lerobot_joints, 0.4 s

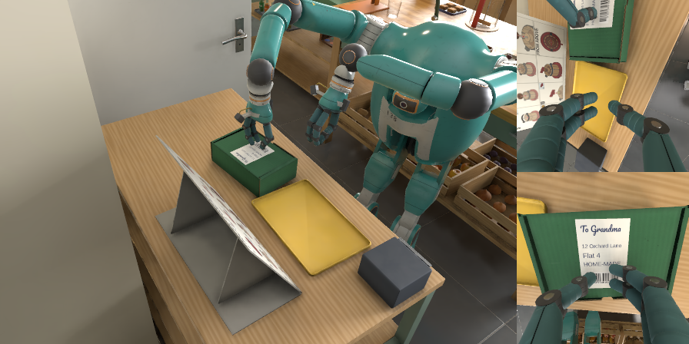R joints 121 61 -111 75 -62 75 -52, 575 -266 103, -1 -1 -100, -12 -99 1, 18, tips 0 -18 146, 12 17 147, -12 16 146. L joints 116 26 -72 85 -103 89 -103, 527 -91 176, 43 -5 -90, -89 11 -43, 14, tips 0 16 145, 12 -15 147, -12 -15 147. Torso joints 454. Base. Camera 1369 420 888, -57 -49 -65, -66 75 2
{"right_j1.pos": 120.9, "right_j2.pos": 60.6, "right_j3.pos": -111.2, "right_j4.pos": 75.4, "right_j5.pos": -62.0, "right_j6.pos": 75.4, "right_j7.pos": -52.4, "right_grip.pos": 14, "right_thumb_x.pos": 0.0, "right_thumb_y.pos": -18.1, "right_thumb_z.pos": 145.8, "right_index_x.pos": 11.5, "right_index_y.pos": 16.8, "right_index_z.pos": 147.0, "right_middle_x.pos": -11.5, "right_middle_y.pos": 16.5, "right_middle_z.pos": 146.4, "left_j1.pos": 116.1, "left_j2.pos": 26.4, "left_j3.pos": -71.7, "left_j4.pos": 85.4, "left_j5.pos": -103.3, "left_j6.pos": 88.6, "left_j7.pos": -102.7, "left_grip.pos": 11, "left_thumb_x.pos": 0.0, "left_thumb_y.pos": 16.2, "left_thumb_z.pos": 145.0, "left_index_x.pos": 11.5, "left_index_y.pos": -15.5, "left_index_z.pos": 146.5, "left_middle_x.pos": -11.5, "left_middle_y.pos": -15.0, "left_middle_z.pos": 146.8, "t1.pos": 453.9, "forward.pos": 0.0, "left.pos": 0.0, "turn_left.pos": 0.0}

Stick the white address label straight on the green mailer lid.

{"right_j1.pos": 119.5, "right_j2.pos": 61.9, "right_j3.pos": -111.6, "right_j4.pos": 79.8, "right_j5.pos": -63.5, "right_j6.pos": 72.5, "right_j7.pos": -49.9, "right_grip.pos": 13, "right_thumb_x.pos": 0.0, "right_thumb_y.pos": -17.1, "right_thumb_z.pos": 145.8, "right_index_x.pos": 11.5, "right_index_y.pos": 15.9, "right_index_z.pos": 146.9, "right_middle_x.pos": -11.5, "right_middle_y.pos": 16.8, "right_middle_z.pos": 146.5, "left_j1.pos": 115.9, "left_j2.pos": 26.1, "left_j3.pos": -71.9, "left_j4.pos": 85.0, "left_j5.pos": -103.5, "left_j6.pos": 88.5, "left_j7.pos": -102.8, "left_grip.pos": 11, "left_thumb_x.pos": 0.0, "left_thumb_y.pos": 15.6, "left_thumb_z.pos": 144.5, "left_index_x.pos": 11.5, "left_index_y.pos": -14.8, "left_index_z.pos": 146.0, "left_middle_x.pos": -11.5, "left_middle_y.pos": -15.3, "left_middle_z.pos": 146.9, "t1.pos": 453.8, "forward.pos": -0.2, "left.pos": 0.1, "turn_left.pos": 0.0}
